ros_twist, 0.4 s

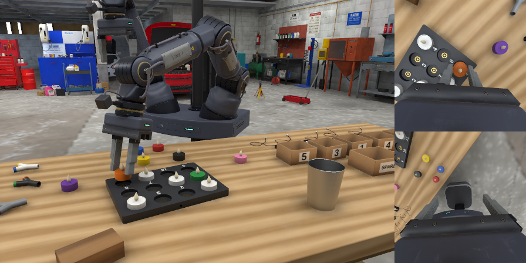R 441 -61 288, 0 0 -100, 0 -100 0, 110. L 713 162 55, 27 -2 -96, -8 -100 0, 36. Camera 1188 584 318, -87 -42 -28, -43 90 0

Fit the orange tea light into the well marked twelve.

right_twist: {linear: {x: 0.000, y: 0.000, z: 0.000}, angular: {x: 0.00, y: 0.00, z: 0.00}}
right_gripper: {position: 0.110}
left_twist: {linear: {x: 0.002, y: 0.000, z: -0.038}, angular: {x: 0.00, y: 0.00, z: 0.00}}
left_gripper: {position: 0.000}
